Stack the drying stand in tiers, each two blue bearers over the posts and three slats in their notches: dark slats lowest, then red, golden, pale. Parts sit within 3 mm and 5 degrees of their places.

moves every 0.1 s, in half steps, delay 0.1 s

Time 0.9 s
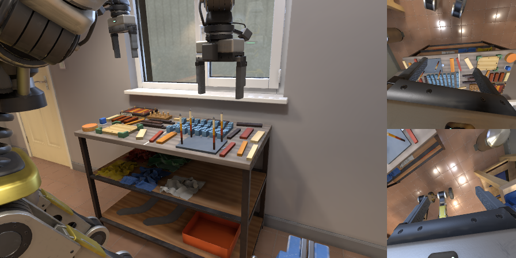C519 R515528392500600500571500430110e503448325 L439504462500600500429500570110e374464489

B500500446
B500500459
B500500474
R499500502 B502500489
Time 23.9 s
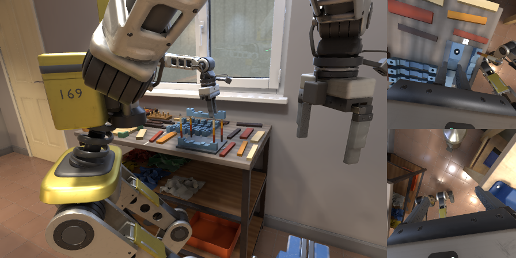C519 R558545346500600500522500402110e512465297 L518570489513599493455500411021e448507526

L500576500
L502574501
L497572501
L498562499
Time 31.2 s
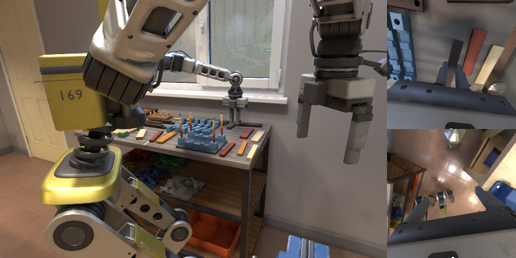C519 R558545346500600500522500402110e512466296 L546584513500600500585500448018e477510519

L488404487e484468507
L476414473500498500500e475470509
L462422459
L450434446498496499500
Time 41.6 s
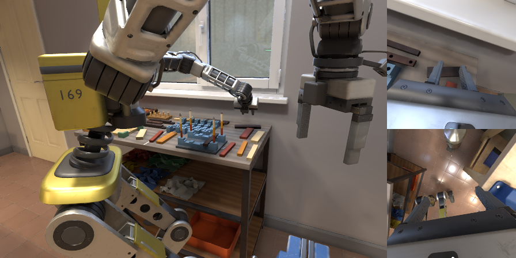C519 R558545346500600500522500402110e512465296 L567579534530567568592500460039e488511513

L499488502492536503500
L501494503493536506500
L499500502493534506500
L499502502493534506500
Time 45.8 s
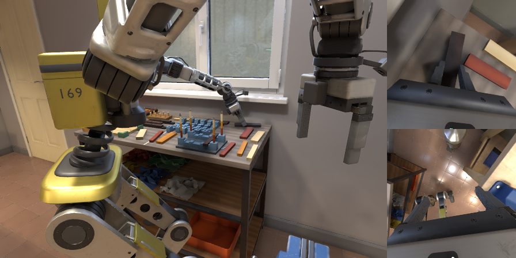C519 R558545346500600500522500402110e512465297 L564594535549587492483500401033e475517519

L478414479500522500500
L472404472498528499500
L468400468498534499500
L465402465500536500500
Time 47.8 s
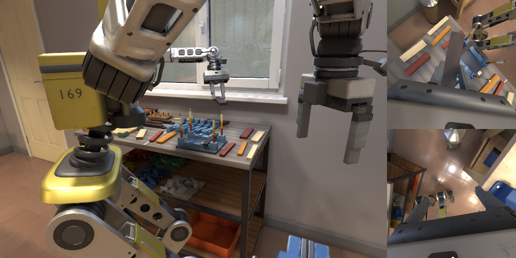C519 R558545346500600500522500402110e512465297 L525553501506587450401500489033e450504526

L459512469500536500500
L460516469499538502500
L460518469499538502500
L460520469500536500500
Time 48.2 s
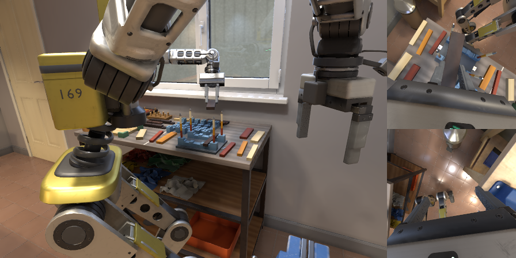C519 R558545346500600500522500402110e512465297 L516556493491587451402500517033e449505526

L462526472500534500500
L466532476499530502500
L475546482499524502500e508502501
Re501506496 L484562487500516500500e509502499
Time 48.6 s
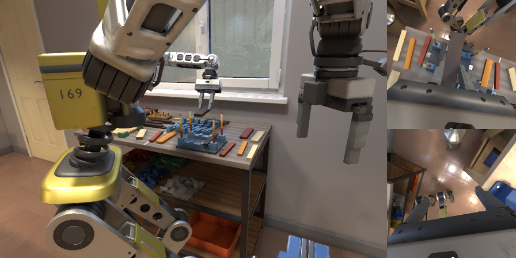C519 R558545346500600500522500402110e512465297 L509562488480587454409500540033e449506526

L491574494
L498578499500502500500
L499572502
L500560500
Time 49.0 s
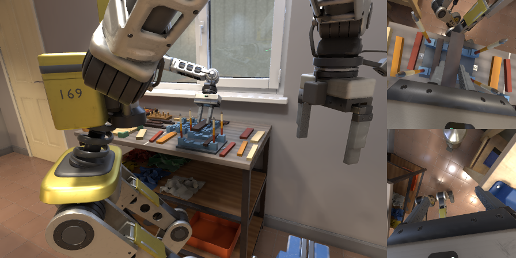C519 R558545346500600500522500402110e512466296 L507578486477586455411500545033e452508525

L502540501
L500524500501500498500
L500512500
L500504500
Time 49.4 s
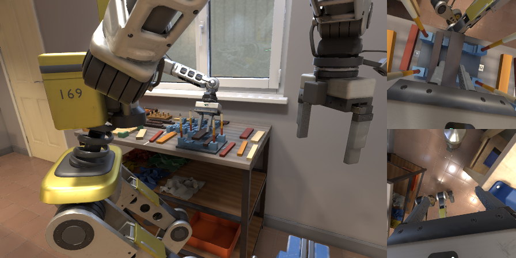C519 R558545346500600500522500402110e512466296 L507586487477587456411500545033e454510525

hold
L500500500
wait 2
L498500499
L497502497
L497508497
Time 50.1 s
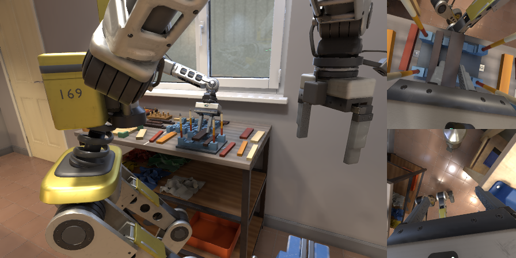C519 R558545346500600500522500402110e512466296 L507586486478587456411500545033e454510525

L499514497
L500516500500498500500
L500516500
L500512500
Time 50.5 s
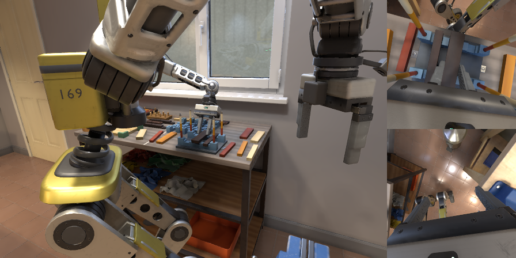C519 R558545346500600500522500402110e512466296 L507589486478587456411500545033e455511525

L500506500
L500502500
hold
hold
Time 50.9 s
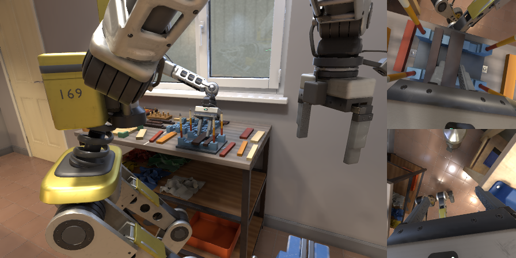C519 R558545346500600500522500402110e512466296 L506591486478587455410500545033e455512525

L500500500500500500510
L500500500500500500509
hold
hold
L500496500
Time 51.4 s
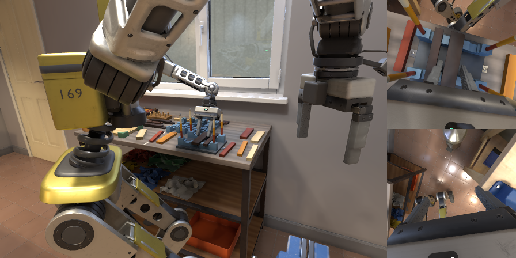C519 R558545346500600500522500402110e512466296 L506591486478587455410500545042e455512525

L500488500
L502476505503500499500
L504464512505500498500
L506462524510498495500
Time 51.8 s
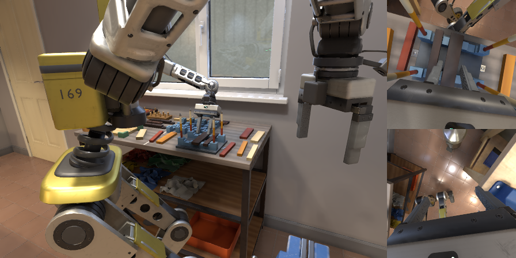C519 R558545346500600500522500402110e512466296 L507587487478587457411500545042e454511525

L509470538516496491500
L514482553524496488500
L516494564529496486500
L516502569531496486500
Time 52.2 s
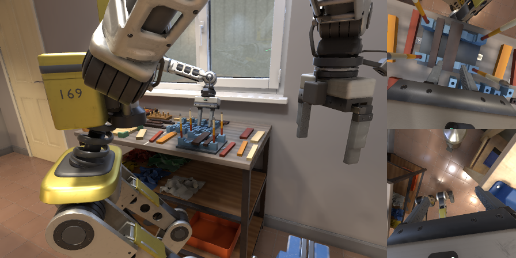C519 R558545346500600500522500402110e512466296 L509582496486594469409500542042e450509526

L517502571534496485500
L516502573534494485500
L516502573534494485500
L517502571534496485540
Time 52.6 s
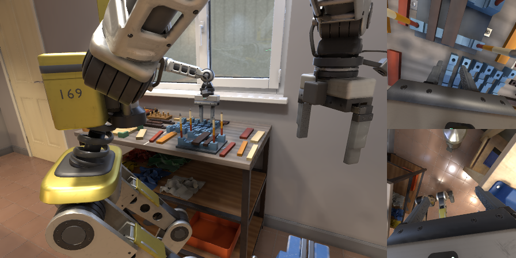C519 R558545346500600500522500402110e512466296 L512582512497600493408500539042e446508526

L517500571534496485540
L516498573533494487540
L514498572533494487528
L515498570535496488500
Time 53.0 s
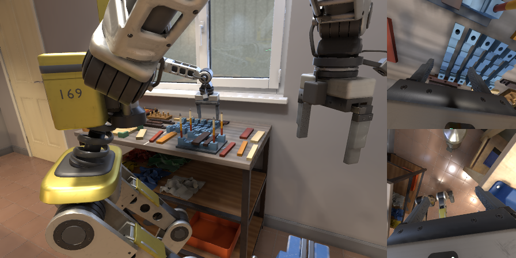C519 R558545346500600500522500402110e512466296 L516582527506598518406500535083e444508526

L515498570535496488500
L517498571535494488500
L515496570535494488500
L514498568532496489500e510498502
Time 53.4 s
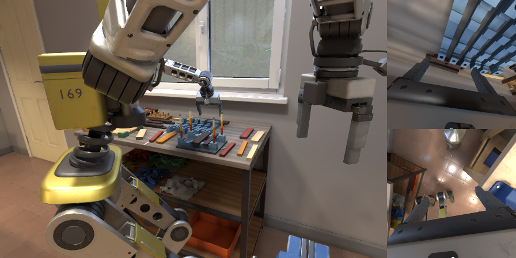C519 R558545346500600500522500402110e512466296 L519582541513591539405500532100e444508526

L513502565530496490500
L515508560523498492500
L512518552515498495500
L511524543510498497500
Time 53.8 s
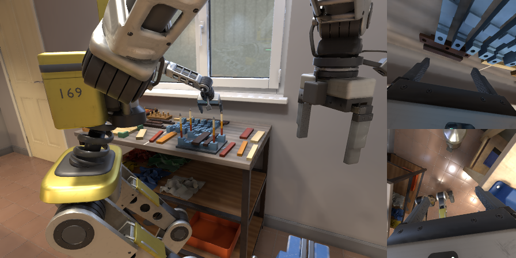C519 R558545346500600500522500402110e513465296 L522582555518580558404500529100e446509526

L511528539505500498500
L510528530
L506522522
L503516514
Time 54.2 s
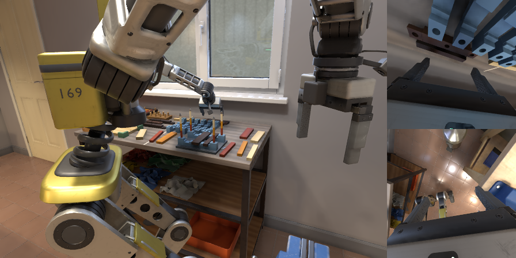C519 R558545346500600500522500402110e513465296 L524589564519577562404500529100e451511525

L501508509
hold
hold
L500500500
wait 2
L503506508
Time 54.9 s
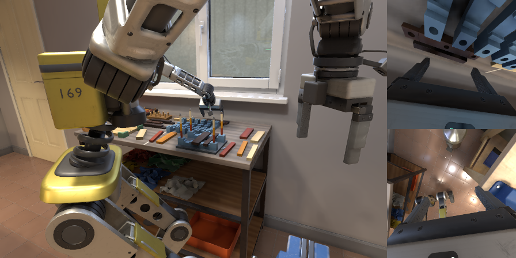C519 R558545346500600500522500402110e513465296 L524590565519577562404500529100e452512525

L505514515
L507520520
L506522522e527502498
L508522518e525504497
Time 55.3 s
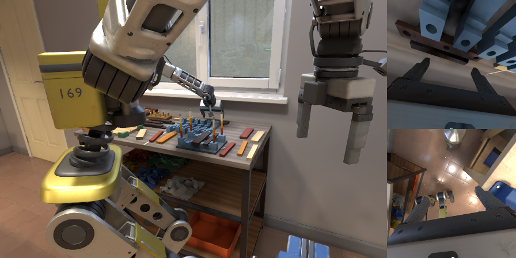C519 R558545346500600500522500402110e513465296 L525593568518577561404500529100e455513525

L509516514
L507512505
L510506495
L520502487
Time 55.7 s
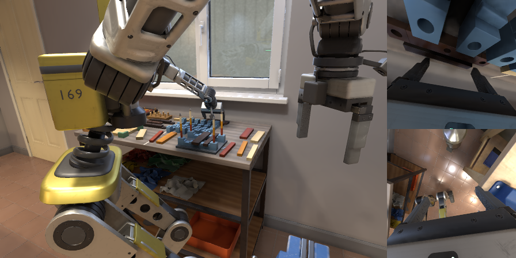C519 R558545346500600500522500402110e512466296 L527597571519577561404500529100e459514524

L529500481
L535500477
L539500477
L542500476
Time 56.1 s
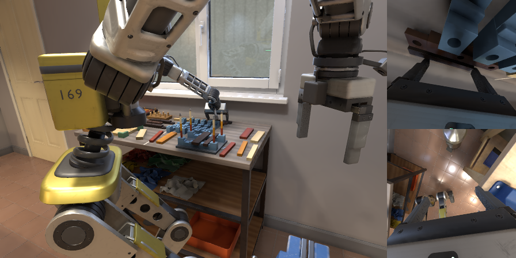C519 R558545346500600500522500402110e512466296 L533597568519577562404500529101e463515523

L542500476
L542500476
L542500476
L542500476
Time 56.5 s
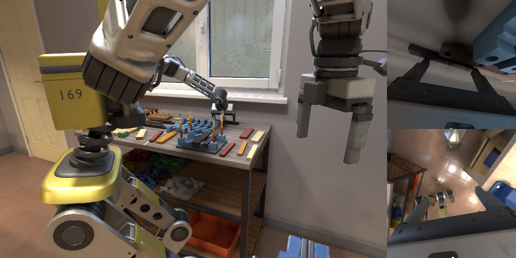C519 R558545346500600500522500402110e512466296 L542597563518577562404500529101e471516521

L541500478
L542500476
L542500476
L540500475
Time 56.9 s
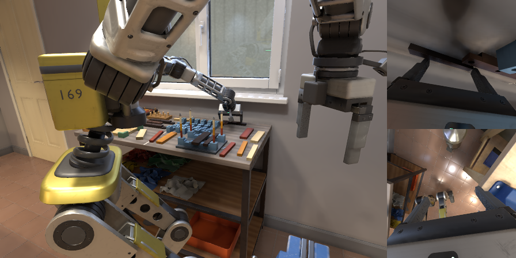C519 R558545346500600500522500402110e512466296 L551597557518577561404500529101e479518517

L539500477
L533500483
L521500489
L510500495
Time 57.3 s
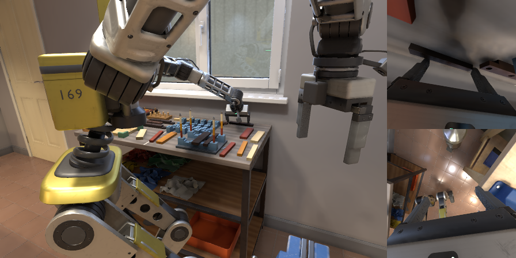C519 R558545346500600500522500402110e512466296 L559597553518577561404500529101e486520513

hold
hold
hold
L502500505500508500500
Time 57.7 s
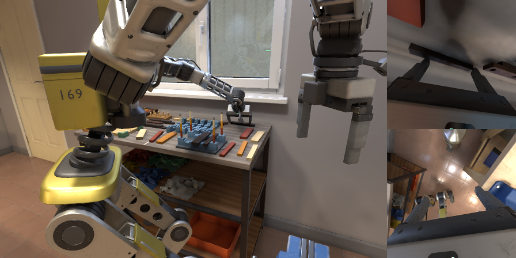C519 R558545346500600500522500402110e512466296 L560597552519577561404500529101e487520512

L505500509500518500500
L506500513500526500500
L509498510500532500500
L513498505500526500500
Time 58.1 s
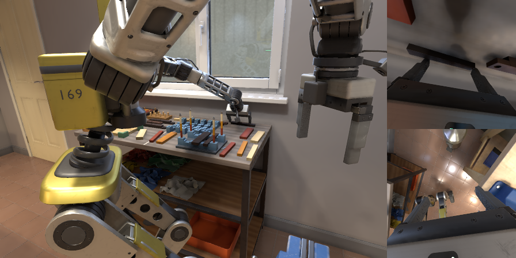C519 R558545346500600500522500402110e512466296 L561597554525577559408500540100e485519513

L516500498500516500500
L513502488
L509500482500500500500
L499500474500490500500
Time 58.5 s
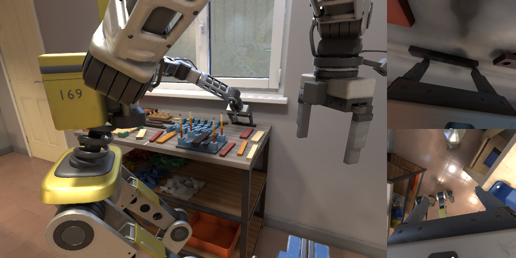C519 R558545346500600500522500402110e512466296 L564597553533577555414500552101e484519514

L492500471500482500500
L487500467500478500500
L487500467500476500500
L488502465500476500500
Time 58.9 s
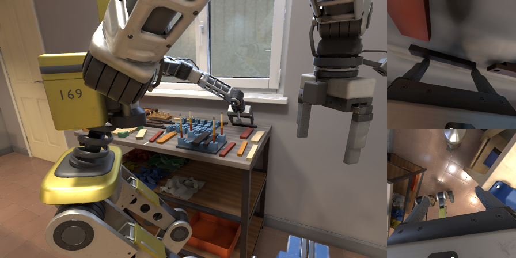C519 R558545346500600500522500402110e512466296 L562597547526577559408500540101e485519513

L490502466500478500500
L491500468500480500500
L492496476500484500500
L494484476500490500500
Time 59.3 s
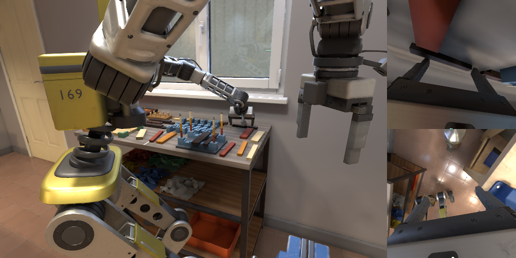C519 R558545346500600500522500402110e512466296 L560596540516576562403500525100e488519511

L494472476
L494462472e497472507
L493460469
L494470476
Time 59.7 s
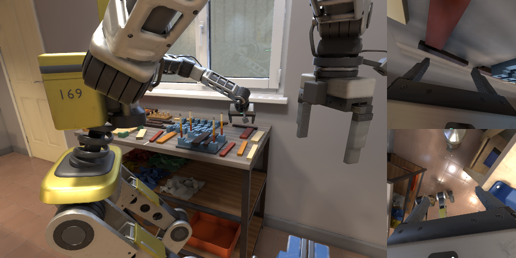C519 R558545346500600500522500402110e512466296 L559590534515576563402501522100e488516512

L496484488
L500494496
hold
hold
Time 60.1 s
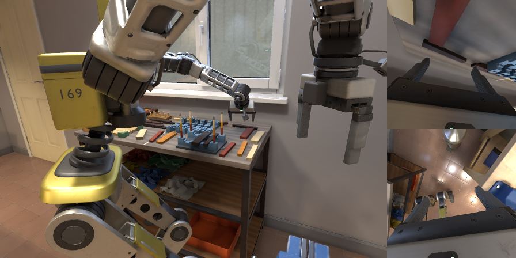C519 R558545346500600500522500402110e512466296 L558587531514576563402500522100e487513513

L500494500497496501460
L500486500495492502460
L502474501491486501460
L502466501487478499460
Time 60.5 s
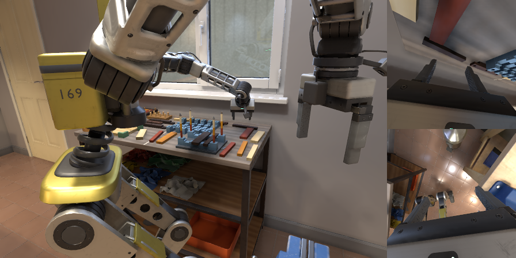C519 R558545346500600500522500402110e512466296 L558585531511578561402500518061e488513512

L503458503484472498465
L503456503482468497500
L503462503483468495500
L504472501481468495500
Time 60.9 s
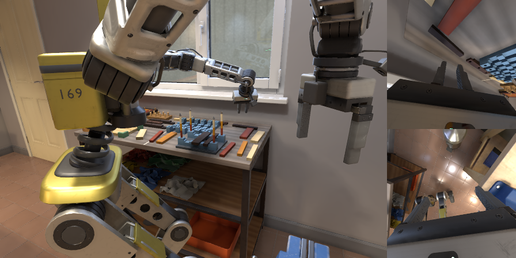C519 R558545346500600500522500402110e512466296 L559576532501585552400503496025e489510512

L504484501481468493500
L506494502484468492500
L506502502484468492500
L506502502485468490500
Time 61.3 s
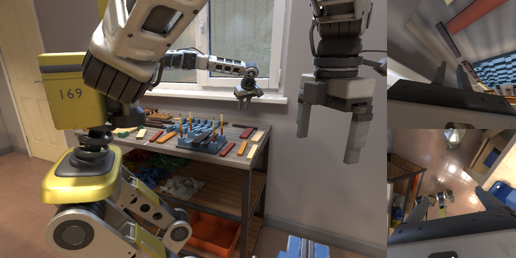C519 R558545346500600500522500402110e512466296 L560573532494591540404506472025e492509510

L505502504485468490500
L506502502485470488500
L507504503486470486500
L509504504486468486500
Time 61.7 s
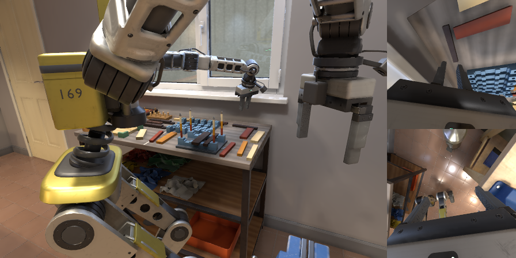C519 R558545346500600500522500402110e512466296 L561573533495596528414510450025e494510508

L509510504486470486500
L510516502489470485500
L507522505490470483500
L509526504491472484500
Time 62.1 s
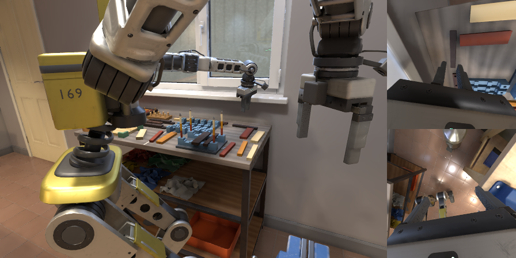C519 R558545346500600500522500402110e512466296 L563576533499598519427512432025e494512508

L507536505493474486500
L507542503494480487500
L505542504497486492500
L504536501500492496500
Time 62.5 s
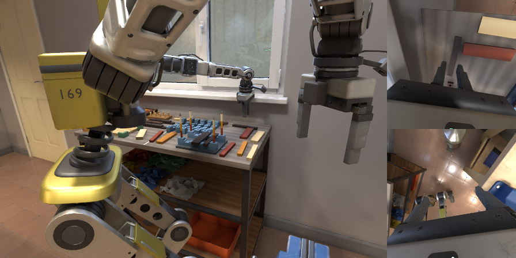C519 R558545346500600500522500402110e512466296 L565584534507599513444515418025e492516509

L503524499
L500514500
hold
hold
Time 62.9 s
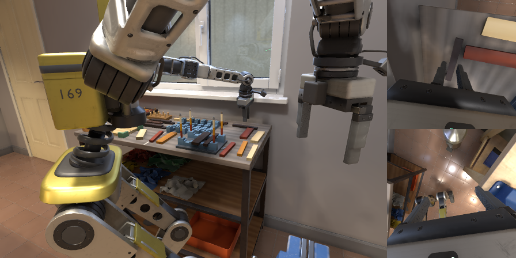C519 R558545346500600500522500402110e512466296 L565589534508599514446516417025e493519507

hold
L500510500498500499500
L500524500
L501536498
L501540498
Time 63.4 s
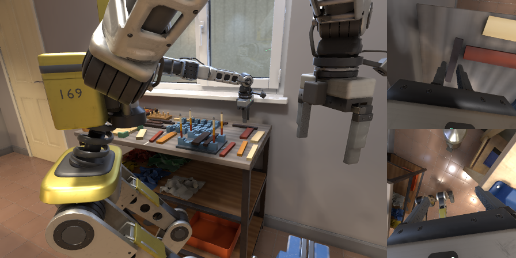C519 R558545346500600500522500402110e512466296 L565591535508599513446515417025e493520507

L501532498500502500500
L500520500
L500508500
hold
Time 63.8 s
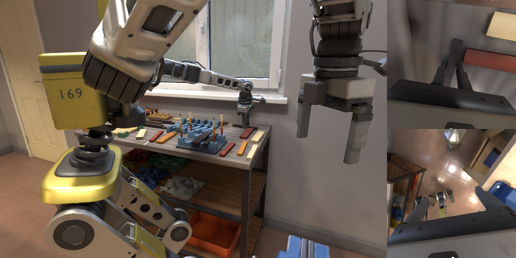C519 R558545346500600500522500402110e512466296 L565598534508599513446515417025e495524504

hold
L499500502500500500475
hold
hold
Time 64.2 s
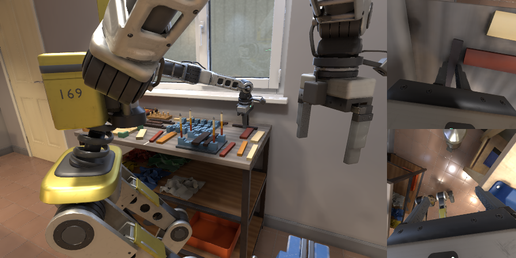C519 R558545346500600500522500402110e512466296 L565598534508599513446515417020e495524504

hold
L501494498
L500484500
L498464499500498500500
L495446496500496500500
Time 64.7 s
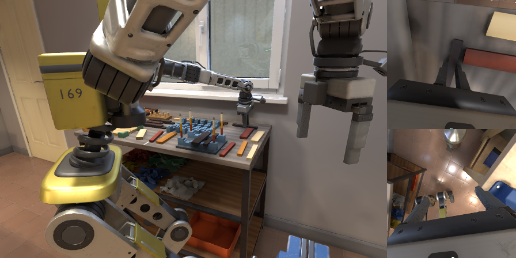C519 R558545346500600500522500402110e512466296 L565597534508599513446515417019e495523505

L488436493500490500500
L475438486500484500500
L463450479500476500500
L453464471500468500500
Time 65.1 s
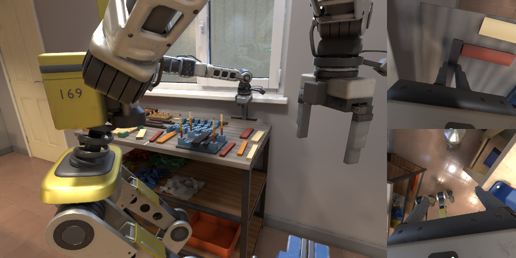C519 R558545346500600500522500402110e512466296 L563586533508599513450516415019e489516511

L449474467499464502500
L447478466499462502500
L447478466500462500500
L445478465500462500500
